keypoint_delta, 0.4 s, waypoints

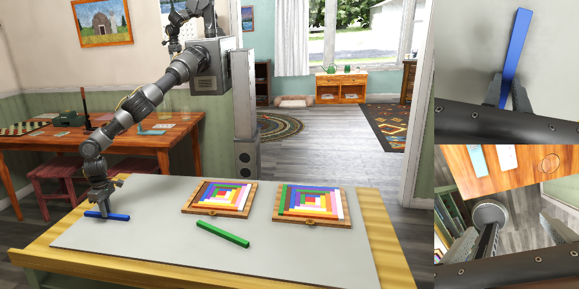R -290 193 2145, 0 100 0, 27 0 96, 110. L -512 671 1093, 0 100 0, -29 0 -96, 18. Base. Camera 711, -3 35 94, 100 8 0

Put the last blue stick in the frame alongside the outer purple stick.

R500500500 L502481501502500506498500492 B500500500
